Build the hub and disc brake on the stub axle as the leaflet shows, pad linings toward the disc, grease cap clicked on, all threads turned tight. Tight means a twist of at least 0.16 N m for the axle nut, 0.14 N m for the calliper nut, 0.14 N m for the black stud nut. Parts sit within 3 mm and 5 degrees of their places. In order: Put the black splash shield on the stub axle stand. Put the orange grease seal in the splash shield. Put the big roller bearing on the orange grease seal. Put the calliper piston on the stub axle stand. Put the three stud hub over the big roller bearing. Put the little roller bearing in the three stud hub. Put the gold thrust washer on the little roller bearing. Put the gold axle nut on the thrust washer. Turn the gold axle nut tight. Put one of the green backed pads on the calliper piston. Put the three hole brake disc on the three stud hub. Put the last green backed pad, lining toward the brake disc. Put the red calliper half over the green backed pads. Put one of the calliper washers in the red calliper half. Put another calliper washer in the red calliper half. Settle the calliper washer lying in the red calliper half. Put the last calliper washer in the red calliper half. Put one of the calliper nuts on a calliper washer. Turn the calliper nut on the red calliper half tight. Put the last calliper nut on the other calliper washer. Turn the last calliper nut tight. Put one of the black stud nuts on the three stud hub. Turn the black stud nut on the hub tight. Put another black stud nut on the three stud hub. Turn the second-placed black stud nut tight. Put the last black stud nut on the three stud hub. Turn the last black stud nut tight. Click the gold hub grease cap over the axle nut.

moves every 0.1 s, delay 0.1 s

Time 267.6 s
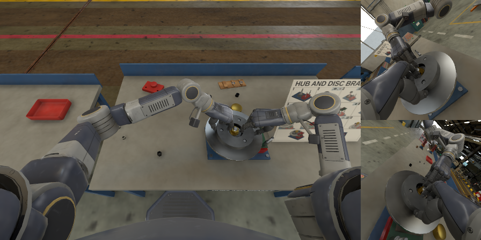C557 R569630319483599502403483516020t515524624i515574625m506545563r490542556l478541551e603610245 L541630323517598496403518516021t515477624i515427625m506456563r490458556l478458551e434595307 E500557

hold
R498500497t502536486i506459484 L498499498t504463486i506539485r500499499
Rt500513497i502485497 Lt501487497i502514497r500499500
Rt500499500i500501500 Lt500501500i500499500r500501500
R499497498t500499499i500504500 Lt500502500i500498500r500501500
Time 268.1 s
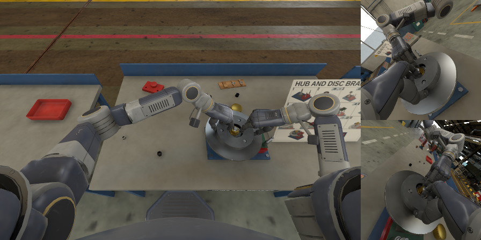C557 R569631319483599502403483516021t515523624i515573625m506545563r490542556l478541551e602611245 L541631323518598496403519516021t515478624i515427625m506456563r490457556l478458551e434595306 E500557

Rt500498499i499508500 L498499498t500503499i499493500
Rt500488500i499511501m500499503r500499502l500499501 Lt500513500i500488500m500501505r500501504l501502503
Rm500498507r500499504l500499503 Lt500510500i500492500m500500506l501503505
Ri500503500m500498508r500497505l501497504 Lt500506500i500498500m500500506r500501507l501502506
R499498499t501498501i501498500m500500506r500499506l501499505 Lt500501500m500500506
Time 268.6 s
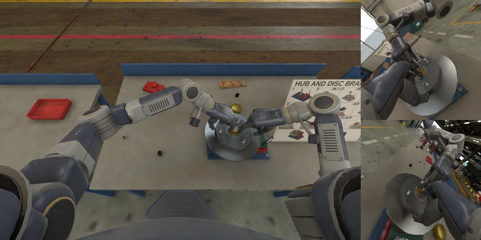C557 R569631319483599502403483516034t514514624i514582626m506544566r490542558l478540552e603611246 L541630323518598496403518516034t515487624i515419625m506456567r490459559l479460553e435595307 E500557

R498495499m500500504 L499496499500500499500t500499500m500500505r500500504l500500504
R497490499m500500503r500501503l500500502 L499490499l500500502
R498484499t500501500m500500502r500500502l500500502 L499484499m500500502r500500502l500500502
R499480499r500500502 L499480499
R499480499l501500502 L499480499
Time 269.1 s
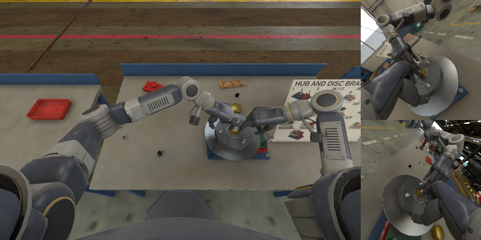C557 R569628319483599502403483516035t515512625i515581626m506543574r490541564l478539557e604609247 L541628323519598496403519516035t515488624i515419625m506456573r490459565l479461559e435594308 E500557

R499483499 L499483499
R499490499l500500501 L499489499
hold
hold
hold
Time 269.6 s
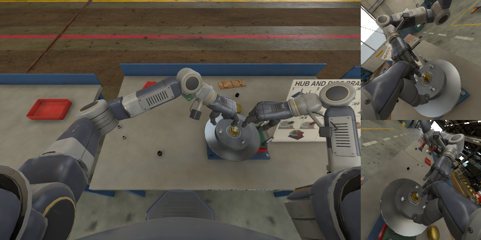C557 R569620319483599502403483516034t515513625i515581626m506543574r490541566l478539560e606607249 L541620323519598496403519516034t515488624i515419625m506456574r490460566l479461560e435591310 E500557

hold
hold
R498499499 L497499499
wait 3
R491496494500505499500 L490499497500498500500
R481492488499511497500e496506488 L478497494500495501500e478500495
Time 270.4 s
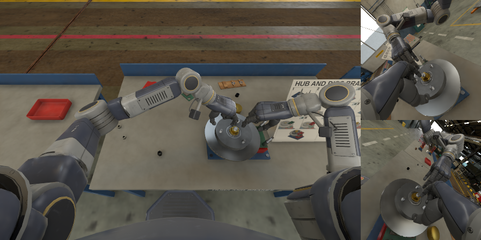C557 R568620319483599502403483516034t515513625i515581626m506543574r490541566l478539560e606607249 L541620323519598496403519516034t515488624i515419625m506456574r490460566l479461560e435591309 E500557

R471488483498519495500e493508484 L462495491500491502500e464501490
R465486479497525493500 L449494489500488503500e454504482
R463485478496528493500 L440494486499484503500e448506473
R465486480496528493500 L436493485499480504500e447505466
R471488483498522495500 L435493485498478505500e449504460
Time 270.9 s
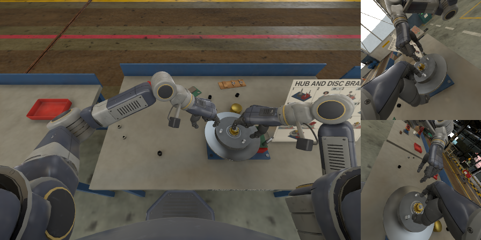C557 R554614311494600502414494551034t515513625i515581626m506543574r490541566l478539560e603611242 L519618319516599499401516497034t515488624i515419625m506456574r490460566l479461560e414593301 E500557

R478491487499515497500 L435493486498477505500e453502455
R488495492499508499500 L435494486498477505500e457501450
L434494486498477506500e462499446
L434493486498478506500e467497441
L435493486498479505500e473495436
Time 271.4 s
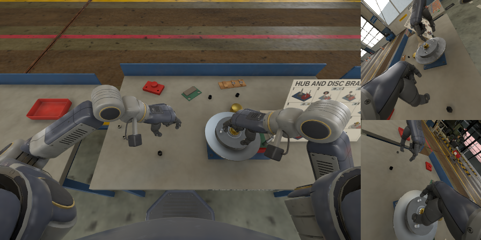C557 R545611305500600500429500570034t515513625i515581626m506543574r490541566l478539560e604611246 L484614312508600501411508456034t515488624i515419625m506456574r490460566l479461560e390595274 E500557

L439494486498482504500e481495435
L445495488499485504500e489495440
L458496491499490503500e496495455
L472497494499494502500
L486499497
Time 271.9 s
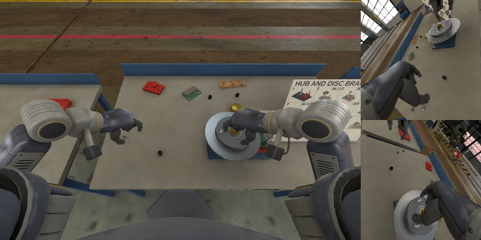C557 R545611306500600500429500570034t515513625i515581626m506543574r490541566l478539560e604611246 L454611305502600501428502430034t515488624i515419625m506456574r490460566l479461560e381594242 E500557

L495500499
hold
hold
hold
hold
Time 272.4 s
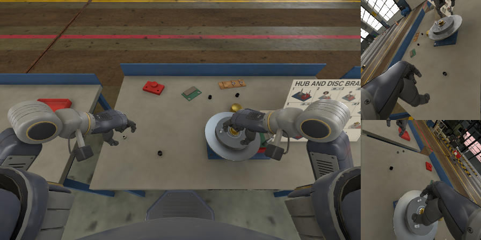C557 R545611306500600500429500570034t515513625i515581626m506543574r490541566l478539560e604611246 L450611305501600500430500429034t515488624i515419625m506456574r490460566l479461560e381594238 E500557

L501499499
R501500499
hold
hold
hold
B501496496
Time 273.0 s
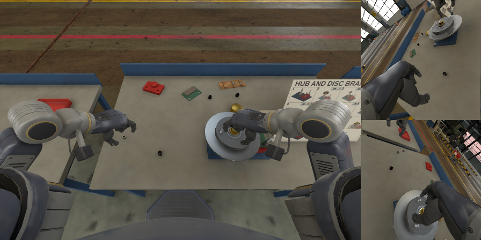C557 R545611306500600500429500570034t515513625i515581626m506543574r490541566l478539560e604611246 L450611305500600500430500429034t515488624i515419625m506456574r490460566l479461560e381593238 E500557

B503486484
B505472468
B506458454
B508448443
B508443437
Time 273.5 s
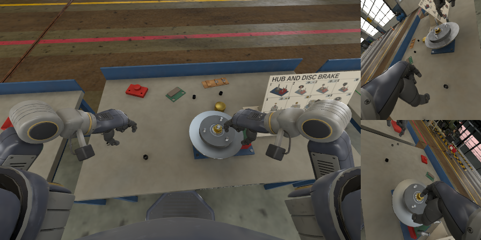C557 R547611306500600500429500570034t515513625i515581626m506543574r490541566l478539560e602611247 L452611305501600500430501429034t515488624i515419625m506456574r490460566l479461560e380593235 E500557

B508443436
B507447441
B507456449
B505468462
B503482479
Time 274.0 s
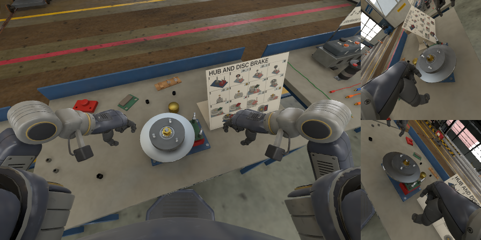C557 R545611305499600500429499570034t515513625i515581626m506543574r490541566l478539560e600611246 L450611304500600500430500429034t515488624i515419625m506456574r490460566l479461560e378593235 E500557

hold
hold
hold
hold
hold
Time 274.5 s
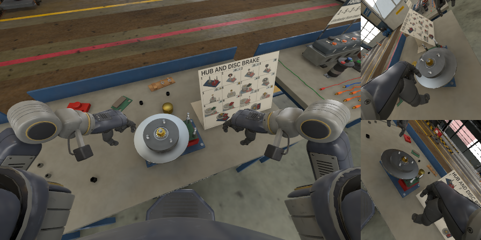C557 R546611305500600500428500570034t515513625i515581626m506543574r490541566l478539560e605611246 L451611305501600500430501429034t515488624i515419625m506456574r490460566l479461560e383593238 E500557

hold
hold
hold
hold
Lt500500501i500499501
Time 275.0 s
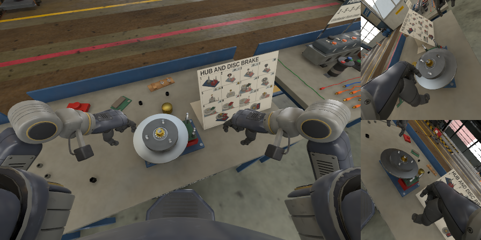C557 R545611306500600500429500570034t515513625i515581626m506543574r490541566l478539560e604611246 L450611305500600500430500429034t515488624i515419625m506456574r490460566l479461560e381593238 E500557

Lt500505501i502493501m499500509
Lt500514501i505484501m498490530
Lt500520499i507480499m499462546
Lt500519498i506483498m500447539
Li504491498m502455520
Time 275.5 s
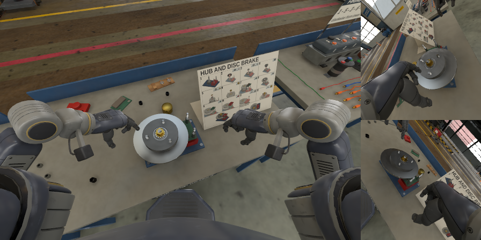C557 R545611306500600500429500570034t515513625i515581626m506543574r490541566l478539560e603611246 L450611305500600500430500429071t515504625i521400626m504435616r490460566l479461560e381593238 E500557

Lm502473503
Lm501486499
hold
R504500501 L499501502t500498501i500504502m500501500
R513500505 L495505509t500485504i500510503m500510501r500500499l500500499
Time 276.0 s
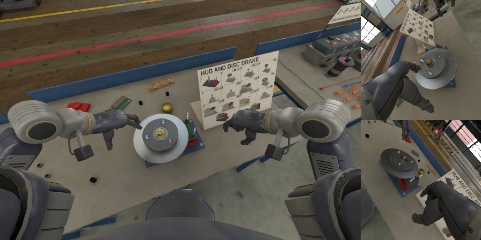C557 R545611306500600500429500570034t515513625i515581626m506543574r490541566l478539560e604611246 L450611305501600500430500429096t515512623i523394624m506395625r490460566l479461560e381593238 E500557

R525499510 L490510518500499500500t500497501i500504501m500501500r499500500l501500500
R538499516 L485515529500497500500i500498500m500499500
R547500521 L480519538500496500500r500500501
R550500522 L477522545500496500500
R545500519e511488500 L475524549501495500500e501502520
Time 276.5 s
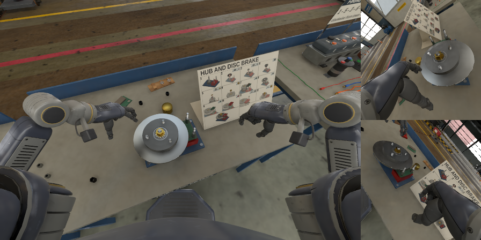C557 R564611314500600500429500570034t515513625i515581626m506543574r490541566l478539560e606609243 L442619320501600499433500426095t515508624i523399626m506398626r490460566l479461560e382596242 E500557

R533500514500501499500e510489501 L474525549501495501500
R520499508 L473525549501495501500
L473524549501494500500
L473525549501494500500
R499500499 L473525550501494501500e507498531
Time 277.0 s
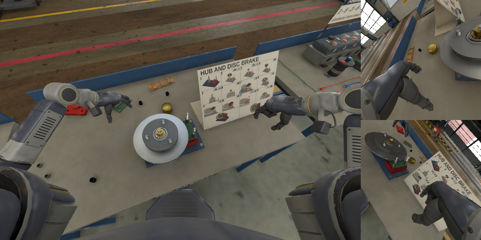C557 R576611320500600500429500571034t515513625i515581626m506543574r490541566l478539560e609604243 L428633347501600499440500420096t515509624i523398625m506398626r490460566l479461560e384597255 E500557

R500500499 L474525550501494501500e508496534
L474524550501494500500e511495536
L475523547501495500500e514496537
L477520543502496501500e516495536
L481516536502497501500e516495532
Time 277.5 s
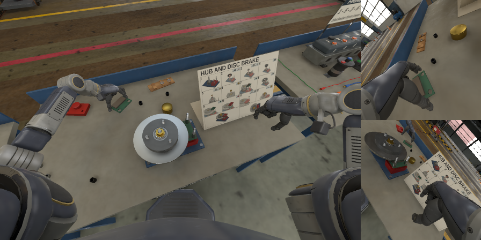C557 R576611320500600500429500571034t515513625i515581626m506543574r490541566l478539560e609604243 L414647373500600499448499414096t515509624i523398625m506398626r490460566l479461560e389595274 E500557

L486511526e514495525
L492506515501499500500e509496517
L497501506
hold
hold
